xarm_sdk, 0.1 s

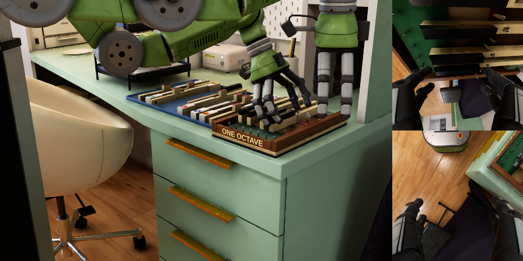R 553 94 176, 0 0 -100, 0 100 0, 126, tips 18 -74 147, 18 74 147, -18 74 147, -18 -74 147. L 483 328 74, 43 -17 -89, 58 80 13, 97, tips 18 56 146, 18 -56 146, -18 -55 146, -18 55 146. Base. Camera 472 -701 407, -19 92 -35, 98 19 -3
right.set_servo_cartesian([553.5, 94.0, 176.1, -179.9, -0.1, 180.0])
right.set_gripper_position(850)
right.move_thumb(18.4, -73.8, 146.7)
right.move_index(18.4, 73.6, 146.7)
right.move_middle(-18.4, 73.6, 146.7)
right.move_ring(-18.4, -73.6, 146.7)
left.set_servo_cartesian([482.7, 327.8, 73.7, 171.9, 26.5, 140.2])
left.set_gripper_position(651)
left.move_thumb(18.4, 56.1, 146.4)
left.move_index(18.4, -56.4, 146.2)
left.move_middle(-18.4, -55.3, 146.4)
left.move_ring(-18.4, 55.2, 146.3)
base.move(0.0, 0.0, 0.0)

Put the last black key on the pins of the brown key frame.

right.set_servo_cartesian([553.5, 93.8, 176.2, -180.0, -0.1, 180.0])
left.set_servo_cartesian([480.4, 334.4, 95.8, 172.2, 26.6, 142.2])
left.set_gripper_position(653)
left.move_thumb(18.4, 56.3, 146.4)
left.move_index(18.4, -56.0, 146.2)
left.move_middle(-18.4, -55.7, 146.4)
left.move_ring(-18.4, 55.6, 146.3)
base.move(0.0, 0.2, 0.0)
